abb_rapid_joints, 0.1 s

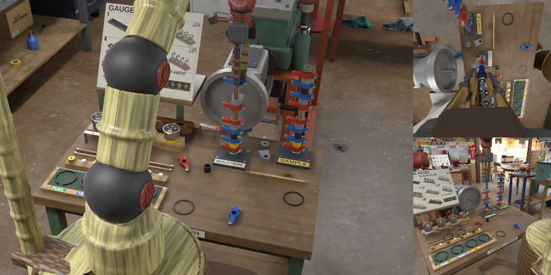R joints 0 25 18 74 0 62 82, 701 1 1087, 0 0 -100, -99 -14 0, 25. Torso joints 251. Camera -550 -412 1806, 75 31 -59, 39 -92 2
MoveAbsJ [0.0,24.8,18.5,73.9,0.1,62.4,81.8], vmax, fine, tool0;
g_MoveTo 25.0;
Set_torso [251.5];

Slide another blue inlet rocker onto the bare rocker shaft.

MoveAbsJ [0.0,25.7,20.2,74.8,0.1,58.7,81.8], vmax, fine, tool0;
g_MoveTo 15.9;
